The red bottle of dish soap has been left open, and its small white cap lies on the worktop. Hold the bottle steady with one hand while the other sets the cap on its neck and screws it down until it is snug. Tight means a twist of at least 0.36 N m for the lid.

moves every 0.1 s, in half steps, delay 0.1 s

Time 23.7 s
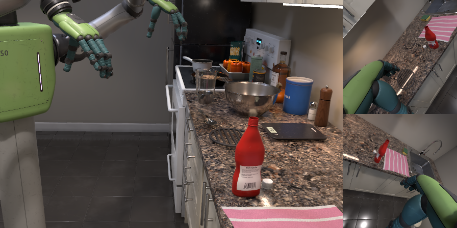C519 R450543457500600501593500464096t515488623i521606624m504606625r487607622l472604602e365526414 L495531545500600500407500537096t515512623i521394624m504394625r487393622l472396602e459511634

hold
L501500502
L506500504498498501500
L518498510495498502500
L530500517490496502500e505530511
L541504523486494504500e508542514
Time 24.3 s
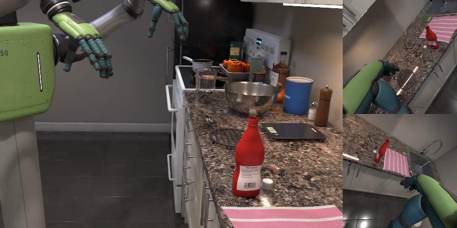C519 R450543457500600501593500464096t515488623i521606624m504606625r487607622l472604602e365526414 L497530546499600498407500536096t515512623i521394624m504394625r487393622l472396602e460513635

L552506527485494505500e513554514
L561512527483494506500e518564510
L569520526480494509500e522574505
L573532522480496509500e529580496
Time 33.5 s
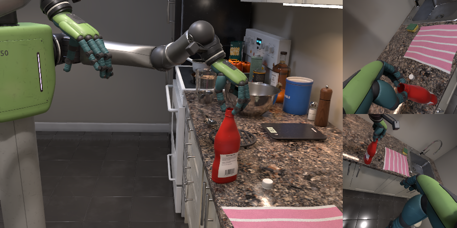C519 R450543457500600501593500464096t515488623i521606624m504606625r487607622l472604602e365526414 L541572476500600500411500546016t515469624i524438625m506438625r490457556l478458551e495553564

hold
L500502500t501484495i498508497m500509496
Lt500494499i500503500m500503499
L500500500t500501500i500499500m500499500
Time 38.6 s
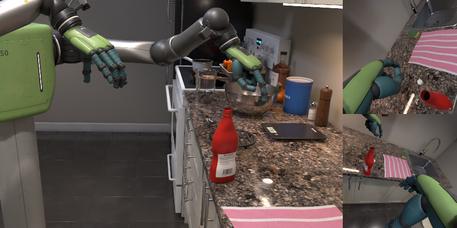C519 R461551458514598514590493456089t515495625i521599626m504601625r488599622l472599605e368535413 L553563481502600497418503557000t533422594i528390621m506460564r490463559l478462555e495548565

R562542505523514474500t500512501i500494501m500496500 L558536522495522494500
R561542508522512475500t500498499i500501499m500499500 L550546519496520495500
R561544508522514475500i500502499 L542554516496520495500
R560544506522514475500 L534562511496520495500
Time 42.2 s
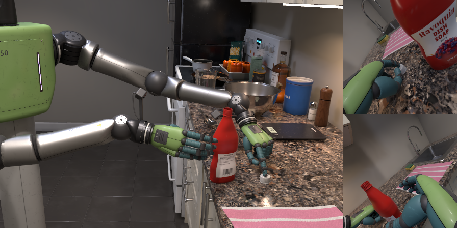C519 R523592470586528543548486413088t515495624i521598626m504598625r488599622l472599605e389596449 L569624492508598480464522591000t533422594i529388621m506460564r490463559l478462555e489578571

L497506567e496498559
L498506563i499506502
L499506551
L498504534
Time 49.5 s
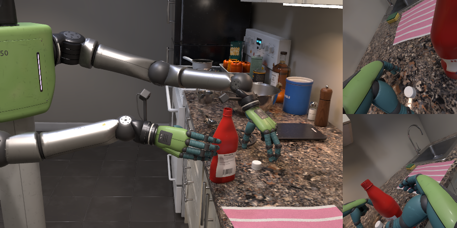C519 R527593472586528543548486413082t515498624i521596626m504596625r488597622l472599605e392593451 L571613496500600500438500578092t515505624i524399626m506397626r490460566l479461559e492568569

R555516524t500505500i500496500m500495500r500495500l500496502e549460546 L501524502t500490500i500510500m500511500
R545514521t500505500i500496500m500495500r500495500l500498501e543464546 L500524500t500490500i500510500m500511500
R533510516t500505500i500496500m500495500r500495500l500496502e531472539 L500524500t500487500i500511500m500512500
R522508510t500505500i500496500m500495500r500495500e522480529 L500524500t500489500i500510500m500512500
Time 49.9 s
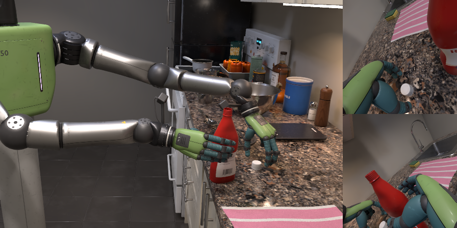C519 R539597477586528543548486413070t515505624i521590626m504589625r488590622l472595607e403585460 L571619496500600500438500578063t515490625i524413626m506412626r490460566l479461559e492570569

R511504504t500505500i500496500m500495500r500495500l500496502e511490515 L500520500t500491500i500511500m500512500
Rt500505500i500496500m500495500r500495500l500496501e502498504 L500512500t500491500i500512500m500513500
Rt500504500i500496500m500495500r500495500l500495501 L500504500t500490500i500513500m500513500
Rt500504500i500495500m500495500r500495500l500497500 Lt501493498i500505499m500505499r500500499
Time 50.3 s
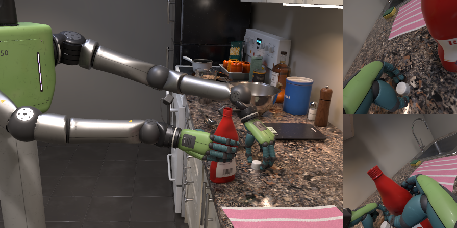C519 R542598479586528543548486413059t515510624i521585626m504583625r488584622l473589609e406582464 L571623496500600500438500578035t515478625i524427626m506427626r490460566l479461559e491572568

Rt500504500i500495500m500495500r500495500l500500499 Lt500499499i500503499m500502499r499500500
Rt500504500i500495500m500495500r500495500l499503498 Lt501491498i499506499m500505498
Rt500504500i500495500m500495500r500495500l499504498 Lt501480494i499512497m500511496r500500498l500500498
R500500500t500499500i500495500m500495500r500495500l499504498 Lt503468488i498517495m500515494r500500497l501500497
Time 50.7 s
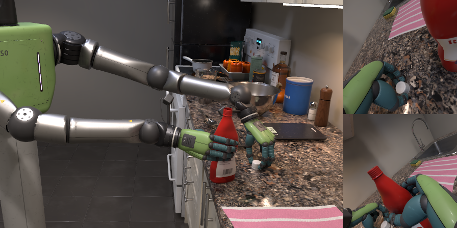C519 R542598479586528543548486413049t515514624i521579626m504577625r488578622l474582611e406582464 L571623496500600500438500578025t515473624i524433625m506433625r490460566l479461559e491572568

Ri500495500m500498500r500495500l499507498 Lt503467487i498517494m499515494
Rt500507499i500497499l499508498 Lt504470489i497516495r500500497l501499497
Rt501523496i500492498m500496498l499506498 Lt504472490i497515495m499514495r500500497
Rt502534492i500486497m500493498 Lt503475491i498514496m500512496l500500498
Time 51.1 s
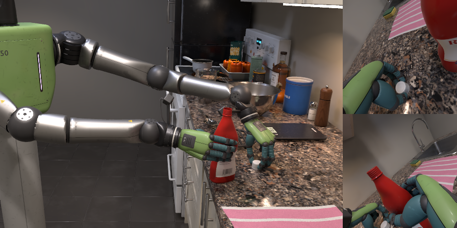C519 R542598479586528543548486413046t515514624i521576626m504574626r488572622l473586610e406582464 L571623496500600500438500578022t515471624i524435625m505435625r490460562l479460556e491572568

Rt503534490i500483496m500491497r500495499l500499500 Lt502478493i499512497m501510497r500499497l500500498
Rt502534490i499481496m500489497l500498501 Lt502481494i499510497m501509497l500500498
Ri499480496m500488497l500497501 Lt502484495i498509497m500508497r500499497l500499498
Rr500494498l500499500 Lt501487496i498508497m500507497l500499498
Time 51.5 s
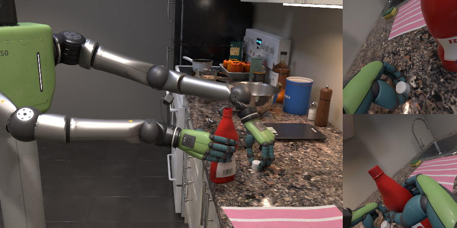C519 R542598479586528543548486413042t516518624i521576625m504575625r487572622l472588609e406582464 L571623496500600500438500578022t515472624i525435626m506434626r490459559l478460553e491572568

Rl500501500 Lt501488497i498507498m500506498r500499498
Rl500501500 Lt501487496l500499499
Lt502481495i499509498m500508497r500499499
Rl501500500 Lt502480494i499510497m500509496r500499499
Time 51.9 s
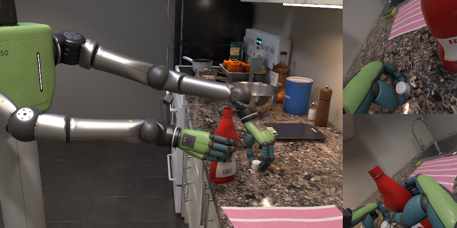C519 R542598479586528543548486413042t516518624i520576625m504574625r487571621l472588610e406582464 L571623496500600500438500578023t515473624i524434625m506435625r490458557l478459552e491572568

Lt502479494i498511497
Lt502480494
L500498500
R500502500 L500478500500494500500
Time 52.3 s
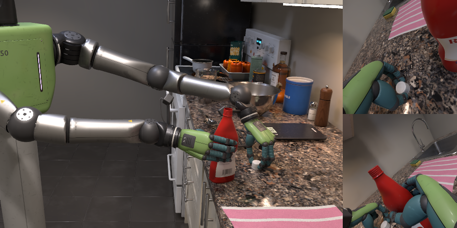C519 R542598479586528543548486413042t516518624i520576625m504574625r487571621l473588610e406582464 L571623496500600500438500578023t515472624i524434625m507435625r490458556l478458551e491572568

Re501494497 L499454498500488500500
L496434495500478500500
L490426493500468500500
L488424492500462500500e507466516
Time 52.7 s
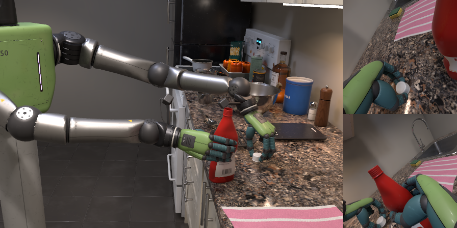C519 R541598479586528543548486413042t516518624i520576625m504574625r487571621l473588610e406581464 L571614496500600500431500572023t515472624i524434625m507435625r490458556l478458551e492569571

Rt500534490r501496499l500501500 L484424490500462500500
L483422488500462500500
L480426485500462500500
L477426482500462500500
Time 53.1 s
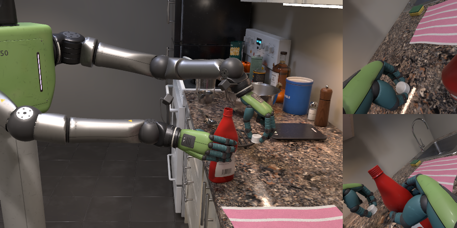C519 R541598479586528543548486413042t516518624i520576625m504574625r488571621l473588610e406581464 L567597494500600500413500550023t515472624i524434625m507435625r490458556l478458551e494562572

L474426481501462502500
L472430482501462502500
L469432479500462500500
Rt499533490 L467434475500464500500
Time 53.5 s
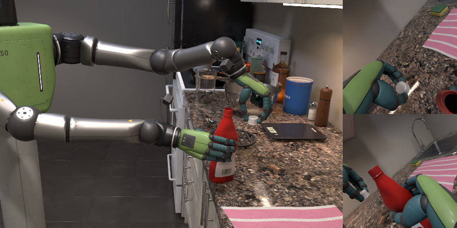C519 R541598479586528543548486413042t516518624i520576625m504574625r488571621l473588610e406581464 L562581490500600500403500523023t515472624i524434625m507435625r490458556l478458551e494556567

L463434473500462500500
L459440472501462502500e494460448
L455446470503464501500e490460445
L453456469502462499500
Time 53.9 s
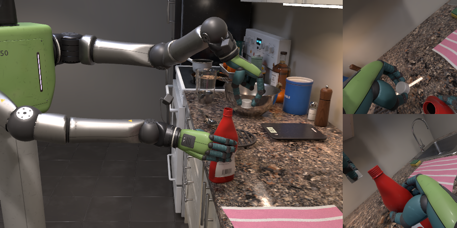C519 R541598479586528543548486413042t516518624i520576625m504574625r488571621l473588610e406581464 L554567485500600499400500494023t515472624i524434625m507435625r490458556l478458551e494549557

L455470470500462500500
L462488473500462500500
L468500477500464500500
L475508483501462502500
